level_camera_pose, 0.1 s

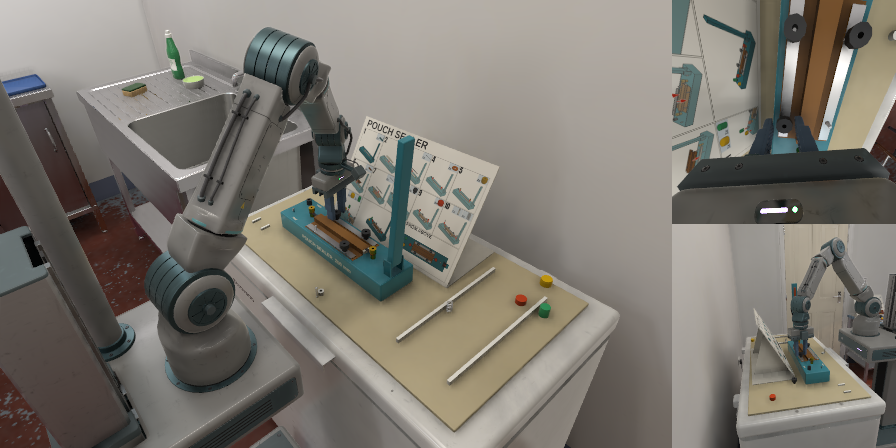R -40 670 992, 0 100 0, -65 0 -76, 30. Base. Camera 764, -4 58 81, 100 6 0
R490667498500600500435500424030 B500500500

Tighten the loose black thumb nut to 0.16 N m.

R490668498500600500477500403030
